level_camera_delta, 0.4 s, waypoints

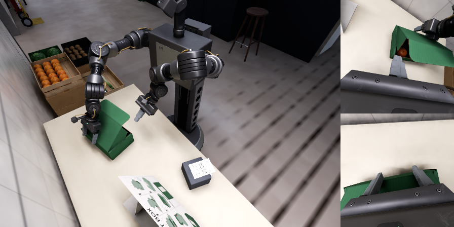R -448 833 546, -29 89 -36, -78 0 63, 80. L -174 731 598, -58 73 -36, -70 -22 68, 0. Base. Camera 921, 0 75 66, 100 -1 0

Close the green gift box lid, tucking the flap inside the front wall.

R500503500499500501500 L460450540539522498501 B500500500
